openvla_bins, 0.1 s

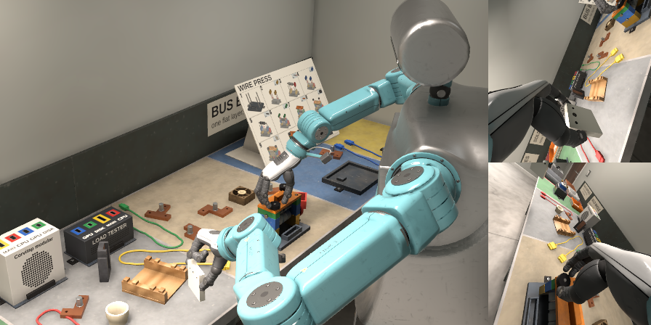R 84 102 1764, 0 89 45, -96 13 -26, 31, tips 15 24 124, 24 70 125, 6 70 126. L -98 226 1375, -45 78 44, 44 62 -65, 37, tips 16 -11 124, 15 -82 125, 6 -45 63. Base. Camera 1002, 1 -90 -44

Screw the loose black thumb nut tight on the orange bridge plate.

129 128 128 129 104 116 83 128 128 128 128 128 128 128 128 128 128 128 128 128 128 128 59 128 128 128 128 128 128 128 128 128 128 128 128
